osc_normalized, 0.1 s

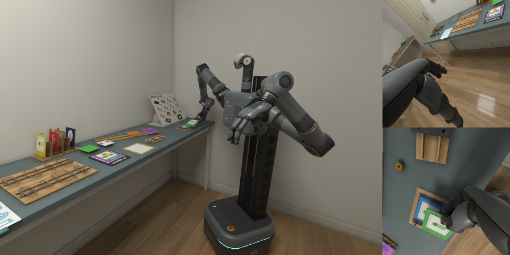R 158 -541 864, 89 34 -31, -25 -19 -95, 0, tips 17 42 122, 24 54 125, 6 54 124, -14 42 56. L 386 468 1045, 0 0 -100, -100 0 0, 96, tips 17 13 122, 29 -106 123, 6 -107 125, -18 -107 121. Base. Camera 811 1005 1257, -35 -90 -27, -93 36 3

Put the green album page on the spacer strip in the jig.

[0.066, -0.034, -0.006, 0.006, -0.020, 0.001, 1.00, 0.000, 0.000, 0.000, 0.000, 0.000, 0.000, 0.000, 0.000, 0.000, 0.000, 0.000, 0.000, 0.000, 0.000, 0.000, 0.000, 0.000, 0.000, -1.00, 0.000, 0.000, 0.000, 0.000, 0.000, 0.000, 0.000, 0.000, 0.000, 0.000, 0.000, 0.000, 0.000, 0.000, 0.000]
